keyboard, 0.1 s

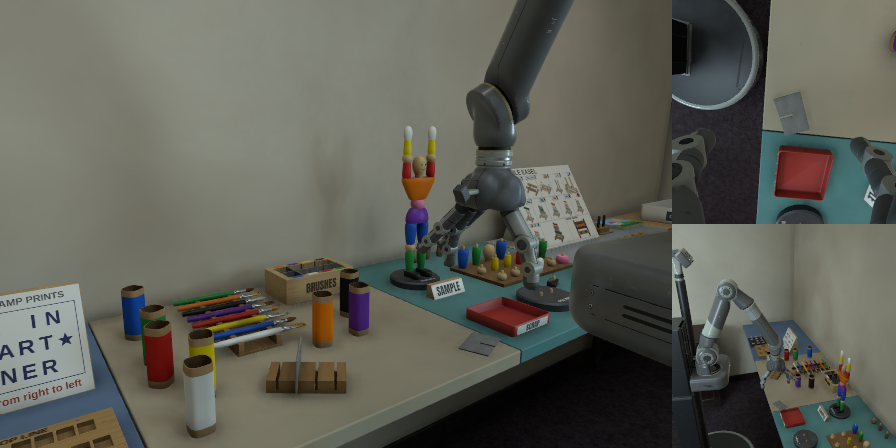R 270 238 815, 1 100 0, -62 1 79, 143, tips 0 -85 177, 30 125 157, 0 82 179, -30 124 157. Base. Camera 403, 0 20 98, 100 0 0

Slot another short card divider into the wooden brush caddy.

> f23 w4 q4 x17 thumb 0 3 0 middle 0 -4 0
